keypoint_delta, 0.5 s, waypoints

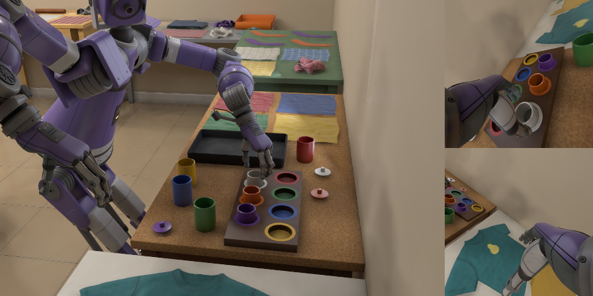R -271 422 700, 0 100 0, 99 0 -17, 96, tips 15 -12 123, 21 106 124, 4 106 125, -13 107 122. L 84 668 1220, 0 100 0, -61 0 79, 66, tips 15 -6 124, 24 -87 126, 7 -87 125, -10 -40 66. Base. Camera 1541, -1 44 90, 100 2 0

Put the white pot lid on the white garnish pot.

L561475523510500473492500528t500486500i500515500m500515500r500500500 B500500500
